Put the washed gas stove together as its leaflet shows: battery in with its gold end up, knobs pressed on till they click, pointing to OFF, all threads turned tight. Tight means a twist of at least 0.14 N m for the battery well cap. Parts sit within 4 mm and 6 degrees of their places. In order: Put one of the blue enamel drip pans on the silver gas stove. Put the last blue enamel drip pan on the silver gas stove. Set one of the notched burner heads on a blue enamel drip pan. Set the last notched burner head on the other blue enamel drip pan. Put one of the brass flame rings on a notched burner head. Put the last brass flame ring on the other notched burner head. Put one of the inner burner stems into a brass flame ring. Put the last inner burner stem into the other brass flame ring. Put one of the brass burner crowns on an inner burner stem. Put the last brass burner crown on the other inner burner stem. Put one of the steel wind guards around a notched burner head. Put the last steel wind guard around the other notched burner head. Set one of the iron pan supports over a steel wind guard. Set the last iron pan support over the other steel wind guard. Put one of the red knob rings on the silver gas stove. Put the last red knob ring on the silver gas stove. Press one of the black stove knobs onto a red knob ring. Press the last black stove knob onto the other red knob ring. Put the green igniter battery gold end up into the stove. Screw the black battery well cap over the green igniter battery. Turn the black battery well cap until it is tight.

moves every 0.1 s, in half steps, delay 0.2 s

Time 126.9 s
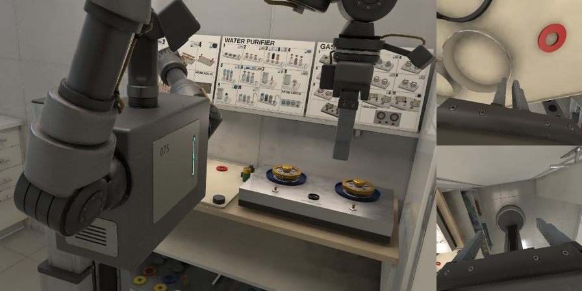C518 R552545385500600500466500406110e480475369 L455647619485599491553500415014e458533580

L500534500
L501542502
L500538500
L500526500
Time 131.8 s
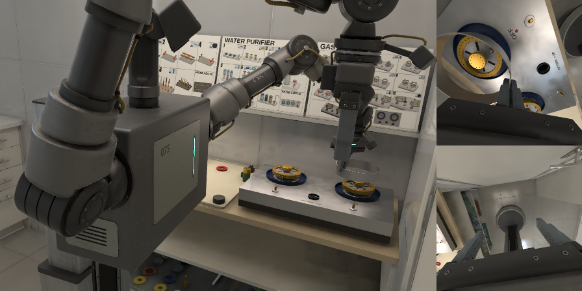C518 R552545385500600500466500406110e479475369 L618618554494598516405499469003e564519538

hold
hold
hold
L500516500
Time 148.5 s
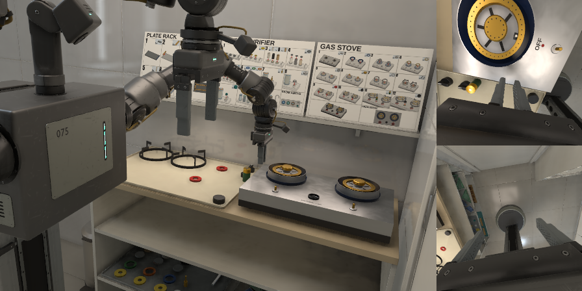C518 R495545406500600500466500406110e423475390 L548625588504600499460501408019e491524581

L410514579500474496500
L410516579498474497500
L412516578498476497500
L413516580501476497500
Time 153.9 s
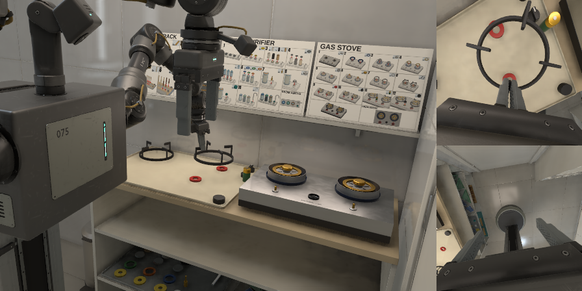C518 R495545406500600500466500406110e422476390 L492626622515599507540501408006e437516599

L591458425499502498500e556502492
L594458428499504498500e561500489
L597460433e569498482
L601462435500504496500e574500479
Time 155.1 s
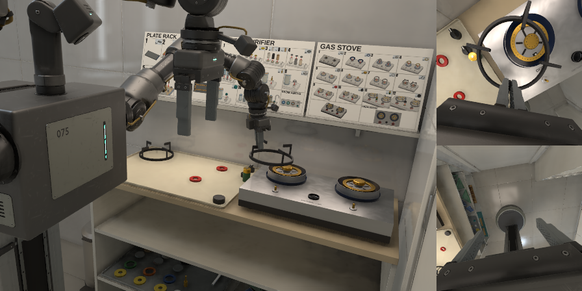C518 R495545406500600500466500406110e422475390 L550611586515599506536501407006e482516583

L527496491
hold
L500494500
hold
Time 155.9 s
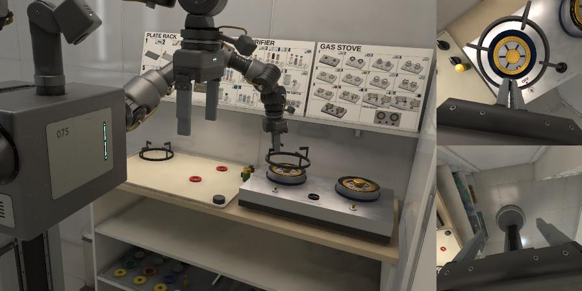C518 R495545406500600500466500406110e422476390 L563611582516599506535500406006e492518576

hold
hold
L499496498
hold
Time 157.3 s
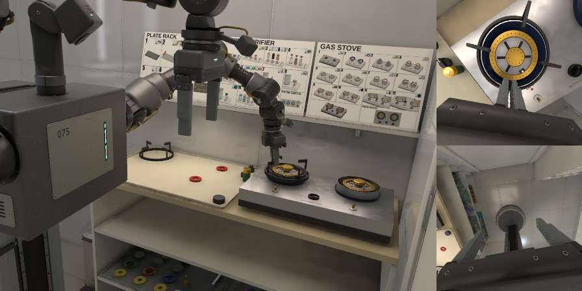C518 R495545406500600500466500406110e422476390 L563626582517598506534500406006e495525578

L497514499
hold
hold
hold
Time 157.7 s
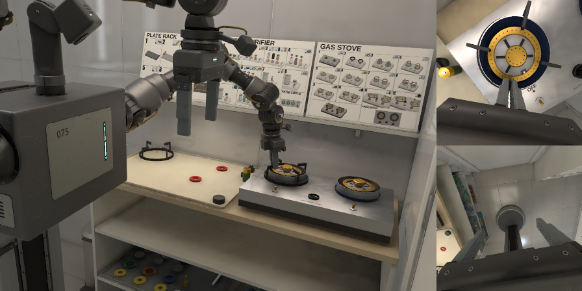C518 R495545406500600500466500406110e422476390 L563629582517598506534500406006e496528579

L500502500500500500510
hold
hold
hold
L500492500
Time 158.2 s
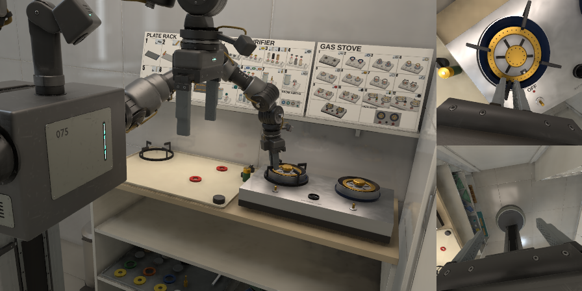C518 R495545406500600500466500406110e422476390 L563629582517598506534500406016e496528578

L497476499
L491460505500498500500
L480450514
L461456532500494500503
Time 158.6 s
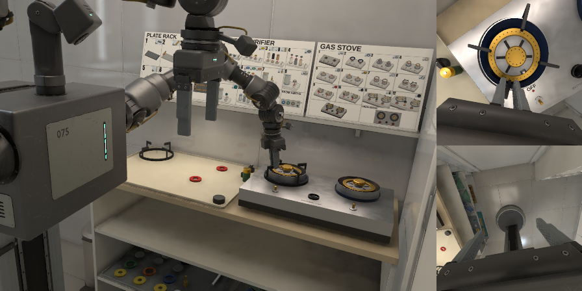C518 R495545406500600500466500406110e422476390 L563627582517598506534500406016e496527578

L435474555500492500500
L416496571500490500500
L409508577500488500500
L407514579501488502500
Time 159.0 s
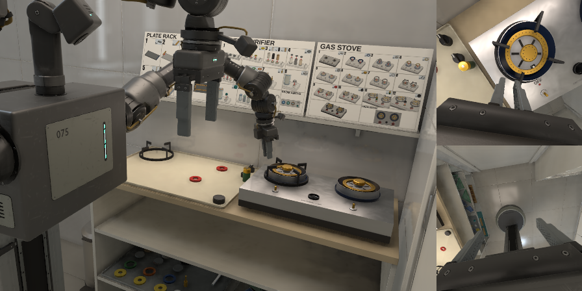C518 R495545406500600500466500406110e422476390 L554619590517598507538500408019e487522583

L406518577501488502500
L408520576501488502500
L409522577500488500500
L407524579500488500500
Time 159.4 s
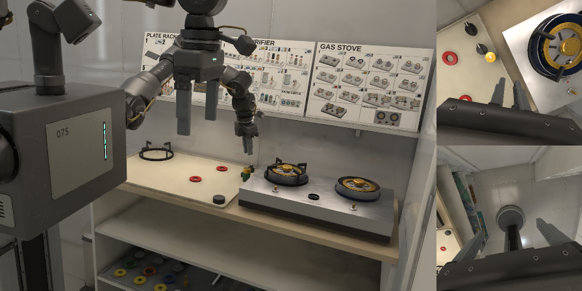C518 R495545406500600500466500406110e422476390 L536622605517598508545500411019e471524595

L409526577501490502500
L409532575501490502500
L413542573501490502500
L413544573500488500500
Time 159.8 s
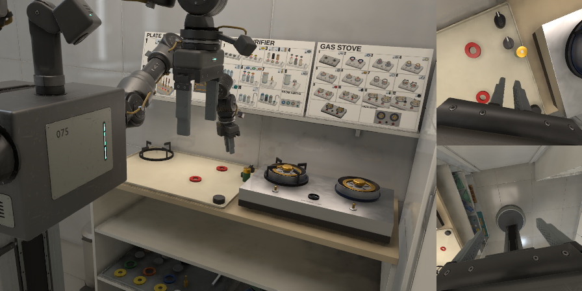C518 R495545406500600500466500406110e422476390 L518627619516598509552500414019e458524600

L412540575500488500500
L412530575500488500500
L408524576501488502500
L406518577501488502500
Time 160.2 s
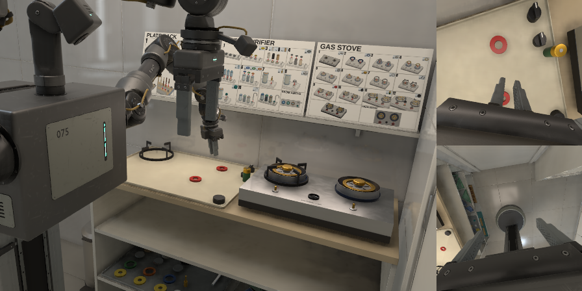C518 R495545406500600500466500406110e422476390 L501635634515598510558499419019e449526602

L407516579500488500500
L409522577500488500500
L411534576500490500500
L416542571501490502500
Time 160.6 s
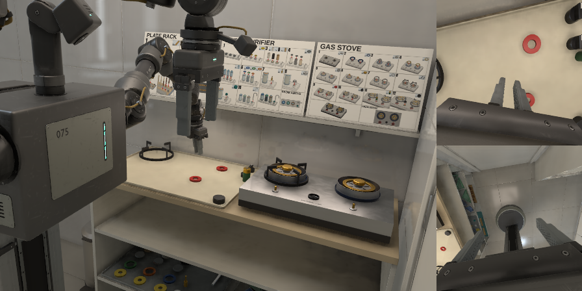C518 R495545406500600500466500406110e422476390 L483639648514598511564499423019e442527604

L422544565503490501500
L435524555502492499500
L450492541500494500500
L465466528
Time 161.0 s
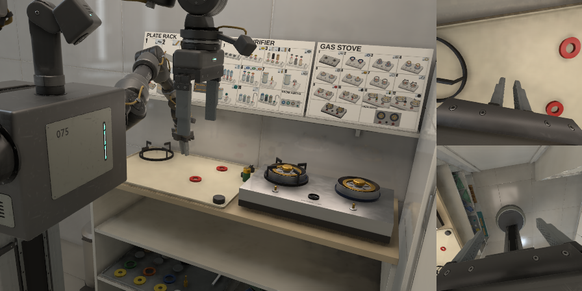C518 R495545406500600500466500406110e422476390 L467647662513598512569500428019e438535607

L479456515
L490464506502498499500
L498480504
hold
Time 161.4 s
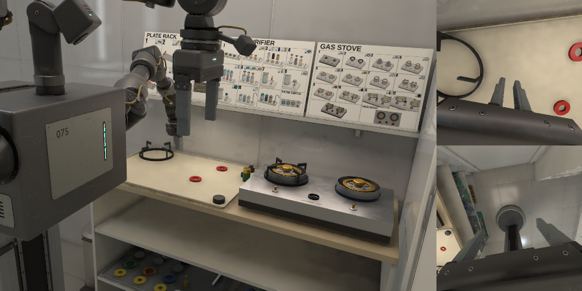C518 R495545406500600500466500406110e422476390 L461642667513598512571500429019e435535607

hold
hold
hold
hold
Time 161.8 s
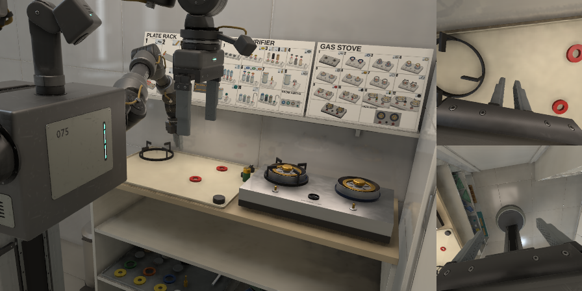C518 R495545406500600500466500406110e422476390 L461640667513598513571500430019e435533607

B496500500
B486500500
B471500500
L492500502500500500500 B457500499
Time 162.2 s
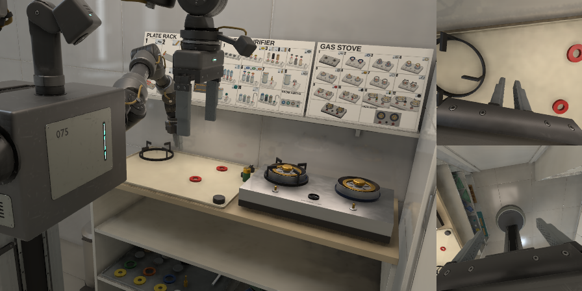C518 R495545406500600500466500406110e422476390 L460640667513598513571500430019e434533607

B446500498
B442500498
B442500499
B446500499
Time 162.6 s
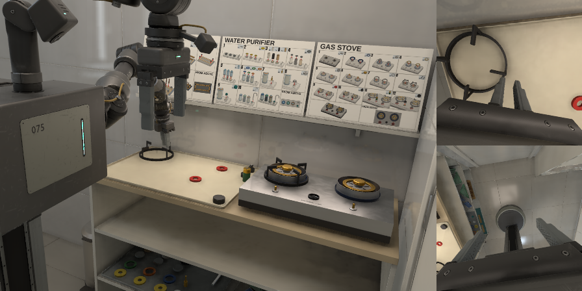C518 R476545413500600500466500406110e407476396 L441640674512598513571500430019e419533613

B455500499
B468500499
B484500500
hold
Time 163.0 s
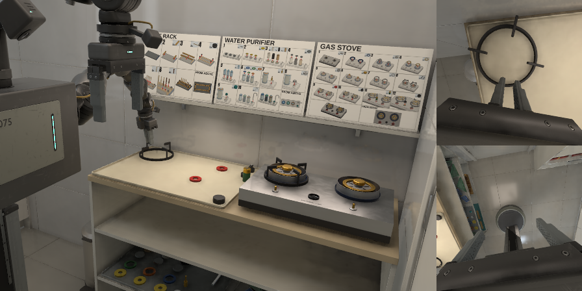C518 R455545420500600500466500406110e385476403 L422640681513598513571500430019e398533620

hold
hold
hold
hold
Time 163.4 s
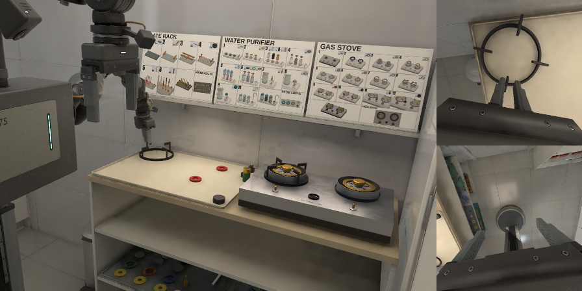C518 R454545420500600500466500406110e381476405 L421640681512598513571500430019e394533621

hold
hold
hold
hold
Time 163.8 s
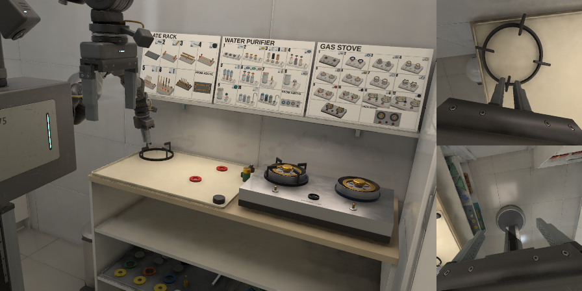C518 R453545421500600500466500406110e381476405 L420640682513598513571500430019e394533621

hold
L498508501
L498518501
L500532500
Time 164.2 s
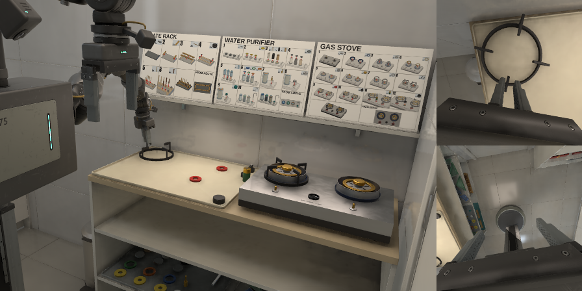C518 R454545421500600500466500406110e381476405 L420640682513598513571500430019e394533621

L500540500
L498536501
L498524501
L499512498
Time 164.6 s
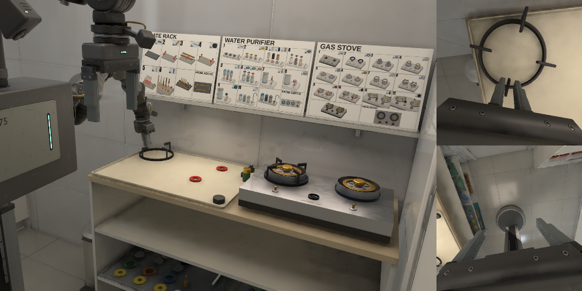C518 R454545420500600500466500406110e381476405 L420647682512598513571500430019e395537623

L499504498
hold
L500498500500500500481
hold
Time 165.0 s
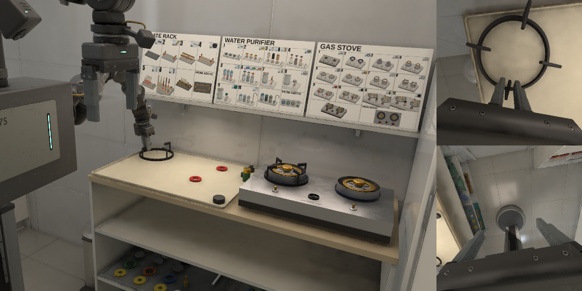C518 R454545421500600500466500406110e381476405 L420649682513598513571500430019e395540623

hold
hold
L500496500
L501484497
L508468493
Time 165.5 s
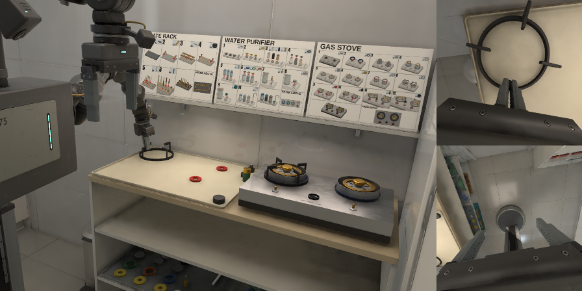C518 R454545421500600500466500406110e381476405 L420649682513598513571500430006e395540623

L525452476502504499500
L548446455502506499500
L569454436502510499500
L583466425501510497500
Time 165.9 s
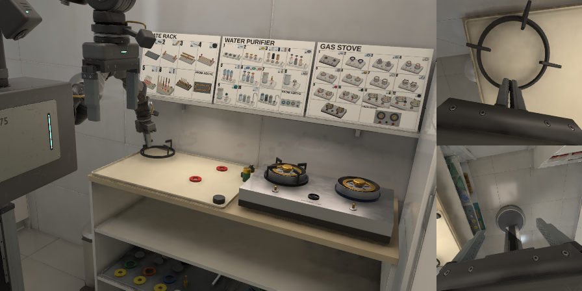C518 R454545421500600500466500406110e381476405 L424642678512599512570500428006e396532621

L591476418499512498500
L591476418499510498500
L591472418499512498500
L589462419501510497500
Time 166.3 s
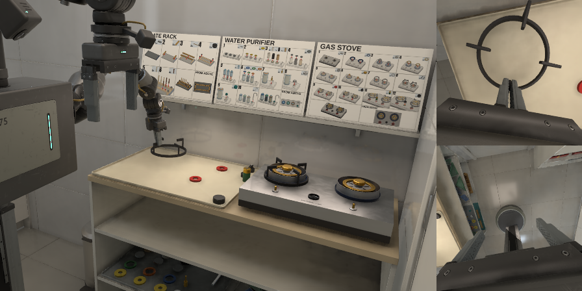C518 R454545421500600500466500406110e381476405 L439637665512599511565501424006e400526618

L587454420501512497500
L587450420501510497500
L587454420501512497500e530482484
L587462420501510497500
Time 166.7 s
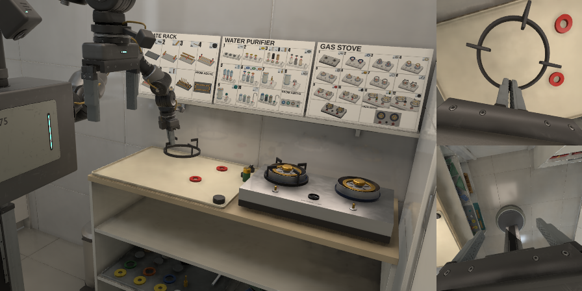C518 R454545421500600500466500406110e381476405 L456631650513599511560500420006e407521615

L589466419499512498500
L589466419500512500500
L591466418499512498500
L591464418501510497500
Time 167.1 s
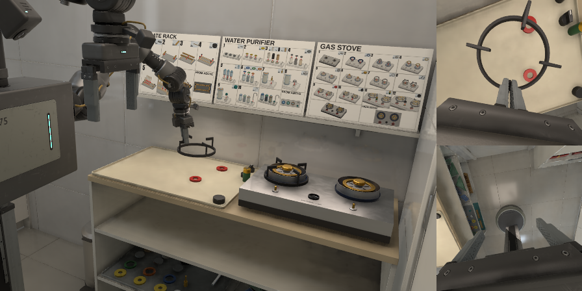C518 R454545421500600500466500406110e381476405 L476623633514599509553501415006e417517611

L589464419501510497500
L591464418501512497500
L589466419501512497500
L589464419501510497500
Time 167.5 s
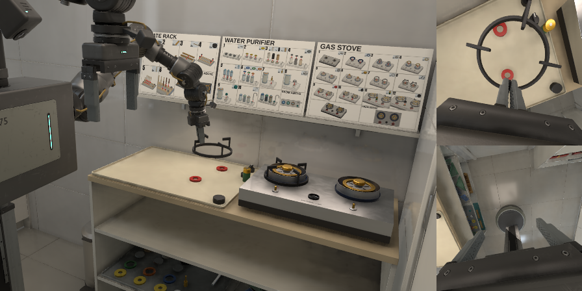C518 R454545421500600500466500406110e381476405 L491618619514599509548501412006e425517607

L589464419501510497500
L590466416501512497500
L589472419501512497500
L582480423501510497500
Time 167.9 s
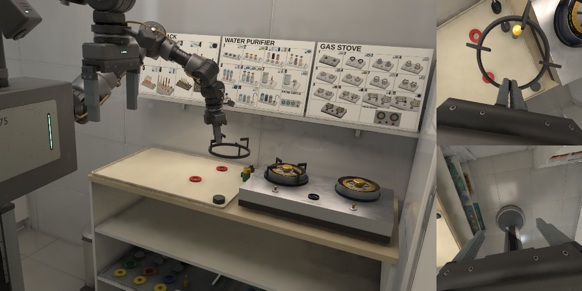C518 R454545421500600500466500406110e381476405 L509612604515599508541501409006e439515598

L565492441500508496500
L544500460
L521502481499502498500
hold
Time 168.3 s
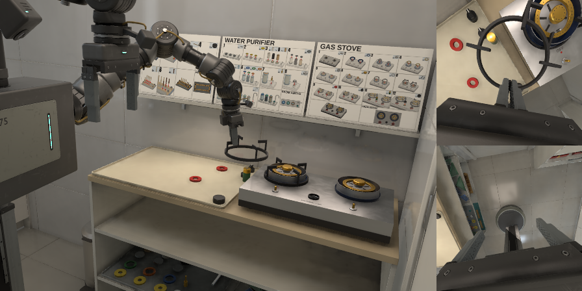C518 R454545420500600500466500406110e381476405 L524609591516599506535501406006e453514586

hold
hold
L498496501502500496500
hold
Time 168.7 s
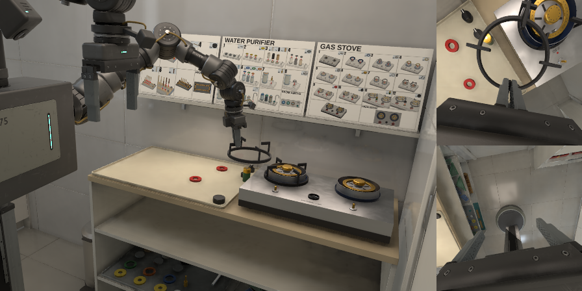C518 R454545421500600500466500406110e381476405 L525610589515599506535500406006e455515584

hold
L499496498
B502500500
B509500500
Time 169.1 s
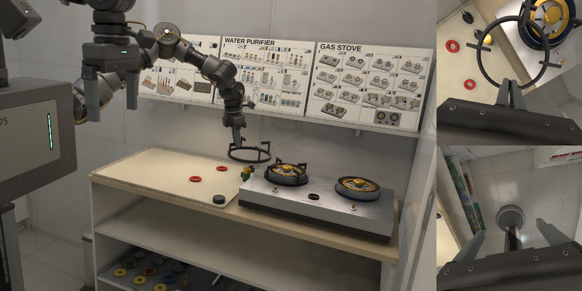C518 R454545421500600500466500406110e381476405 L525610589516598507535501406006e455515584

B518500500
B528500501
B537500501
B545500501
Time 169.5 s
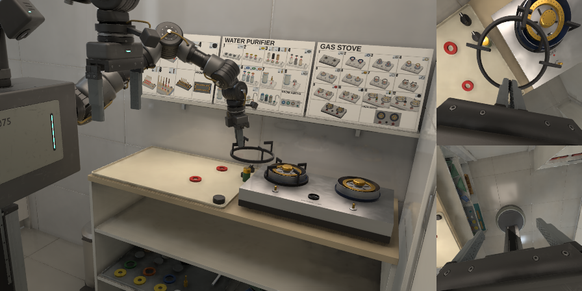C518 R458544419500600500466500406110e385476403 L529609588517598506535500406006e458515583

B552500501
B558500501
B563500501
B567500501
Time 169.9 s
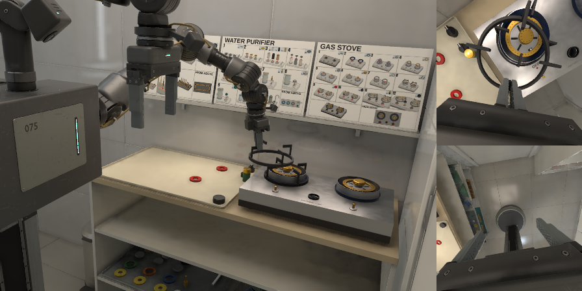C518 R478545412500600500466500406110e402476397 L549610581516598507535500406006e476515577

B570500501
B571500500
B570500500
B566500501
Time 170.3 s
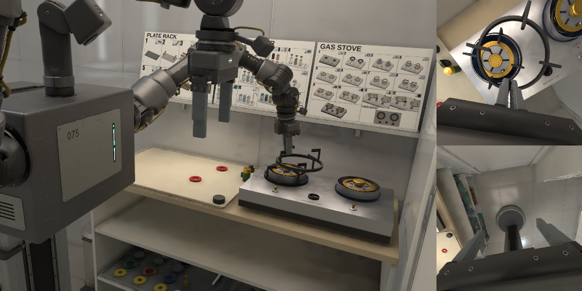C518 R505545403500600500466500406110e429476388 L576610572516598507535500406006e502515567

B565500501
B560500501
B553500500
B546500500
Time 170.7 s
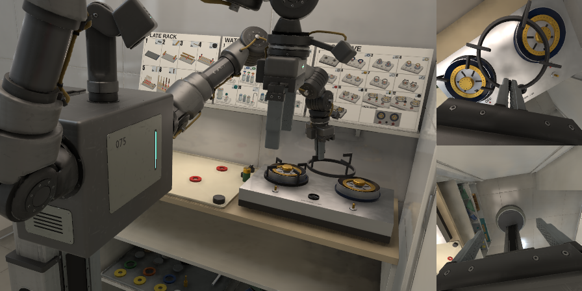C518 R532545393500600500467500406110e456476378 L603610562516598507535501406006e529515558

B539500500
B529500500
B520500500
B511500500
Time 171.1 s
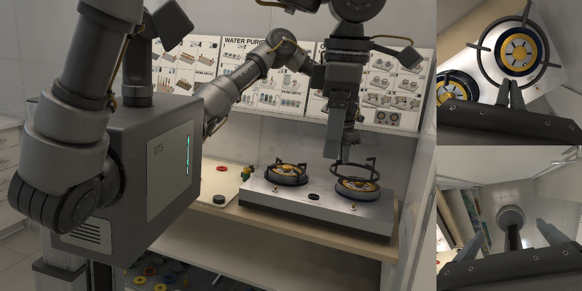C518 R551545387500600500467500406110e476476371 L621610556516599507535501406006e548515551

hold
hold
hold
hold
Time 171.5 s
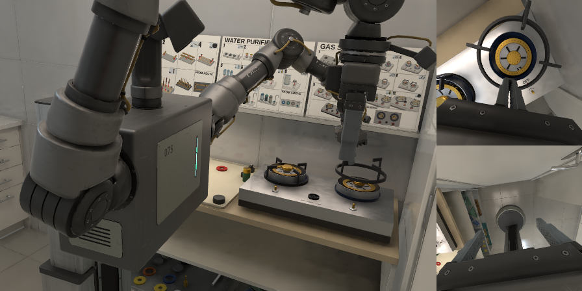C518 R554545386500600500467500406110e481476369 L624610555516598507535501406006e553515549

hold
hold
hold
hold
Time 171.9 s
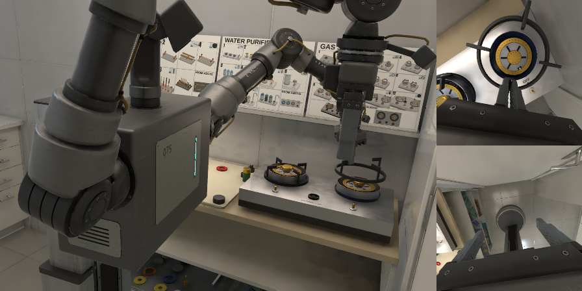C518 R554545386500600500467500406110e481476369 L624610555516598507535501406006e553515549

L497508499
L499524498
L500550496
L501566495498502497500
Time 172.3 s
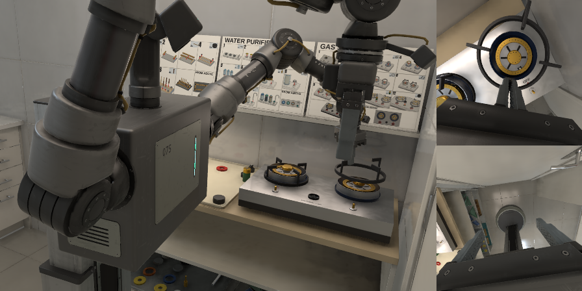C518 R553545386500600500467500406110e481476369 L624612555516598507535501406006e554516550

L498564497
L499548498
L499528498
L498520497
